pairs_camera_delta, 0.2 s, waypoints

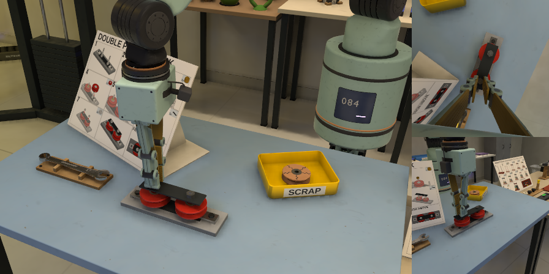R -114 84 922, 0 86 52, -24 50 -83, 16. Camera 635, 0 -86 -52

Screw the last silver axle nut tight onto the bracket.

position x=+0 y=-1 z=+1 rotation rx=+0.0 ry=+17.6 rz=+10.6 grip=-6
